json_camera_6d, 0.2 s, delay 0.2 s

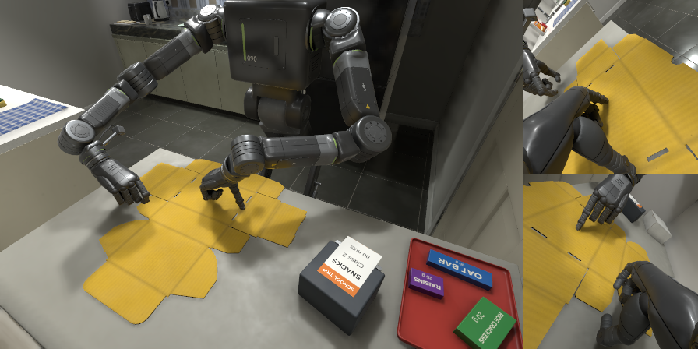R -348 77 753, 13 82 56, 86 18 -47, 28, tips 16 17 106, 16 76 108, 6 44 74, -10 40 66, -21 39 60. L -110 73 766, 3 78 62, 88 28 -40, 75, tips 18 15 122, 18 -107 123, 6 -44 75, -10 -40 67, -21 -39 60. Base. Camera 537, -3 -79 -62
{"right": {"position": [-0.348, 0.077, 0.753], "rotation": [0.488, -0.545, 0.681, 0.863, 0.183, -0.471], "gripper": 0.028, "thumb": [0.016, 0.017, 0.106], "index": [0.016, 0.076, 0.108], "middle": [0.006, 0.044, 0.074], "ring": [-0.010, 0.040, 0.066], "little": [-0.021, 0.039, 0.060]}, "left": {"position": [-0.110, 0.073, 0.766], "rotation": [0.482, -0.554, 0.679, 0.876, 0.277, -0.395], "gripper": 0.075, "thumb": [0.018, 0.015, 0.122], "index": [0.018, -0.107, 0.123], "middle": [0.006, -0.044, 0.075], "ring": [-0.010, -0.040, 0.067], "little": [-0.021, -0.039, 0.060]}, "base": [0.000, 0.000, 0.000]}

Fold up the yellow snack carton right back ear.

{"right": {"position": [-0.350, 0.077, 0.753], "rotation": [0.489, -0.547, 0.680, 0.862, 0.184, -0.472], "gripper": 0.028, "thumb": [0.016, 0.017, 0.106], "index": [0.016, 0.076, 0.108], "middle": [0.006, 0.044, 0.074], "ring": [-0.010, 0.041, 0.066], "little": [-0.022, 0.039, 0.059]}, "left": {"position": [-0.125, 0.101, 0.746], "rotation": [0.478, -0.555, 0.681, 0.878, 0.270, -0.396], "gripper": 0.060, "thumb": [0.012, 0.008, 0.124], "index": [0.013, -0.105, 0.123], "middle": [0.006, -0.043, 0.075], "ring": [-0.010, -0.040, 0.067], "little": [-0.021, -0.039, 0.060]}, "base": [0.000, 0.000, 0.000]}
